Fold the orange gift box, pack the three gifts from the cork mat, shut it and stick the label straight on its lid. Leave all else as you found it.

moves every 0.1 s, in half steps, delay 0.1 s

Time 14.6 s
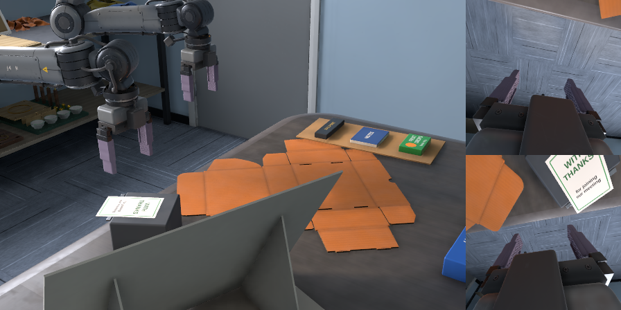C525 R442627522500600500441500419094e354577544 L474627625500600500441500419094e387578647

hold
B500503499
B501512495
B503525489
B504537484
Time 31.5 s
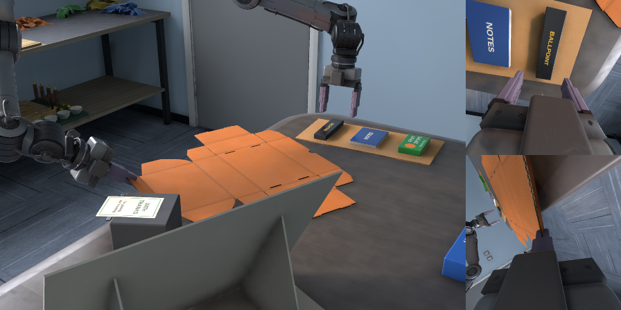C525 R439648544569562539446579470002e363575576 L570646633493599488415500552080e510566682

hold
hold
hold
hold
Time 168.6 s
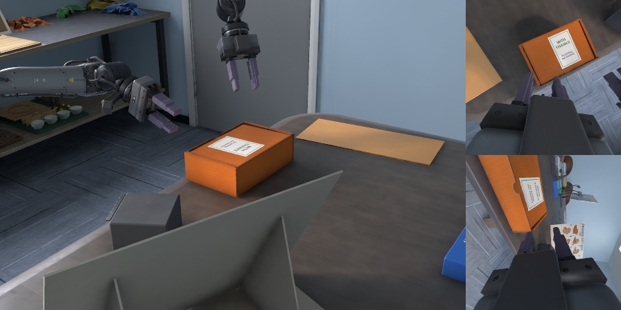C525 R463623567574534442527406479040e343598578 L506613596516584449404500471040e505550704

R498500499 L509494518
L503498505
hold
hold
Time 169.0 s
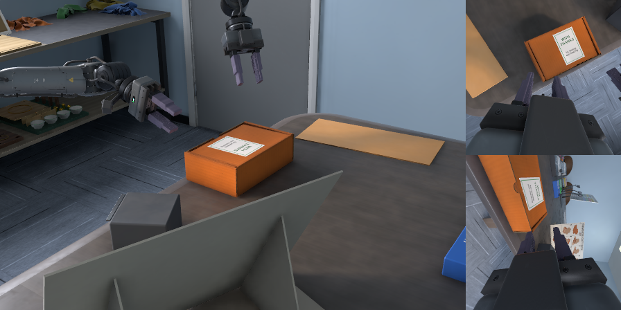C525 R463623567574534442527406479040e343598578 L507611600516585449404500471040e505548709

hold
hold
hold
hold
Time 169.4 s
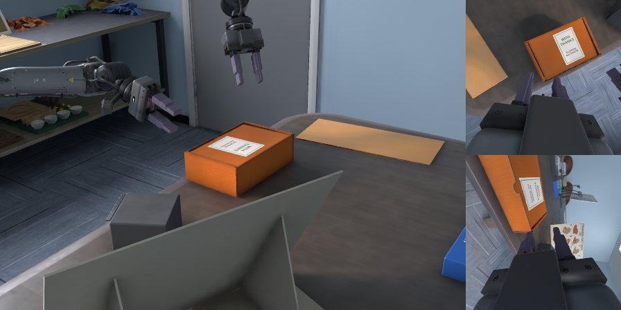C525 R463623567574534442527406479040e343598578 L508611600516585449404500471040e505548709

hold
hold
hold
hold
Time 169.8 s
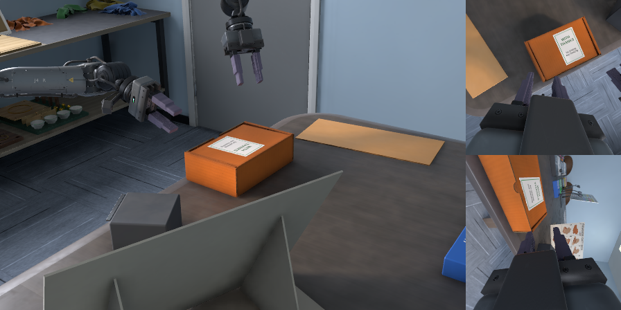C525 R463623567574534442527406479040e343598578 L508611600516585449404500471040e505548709

done
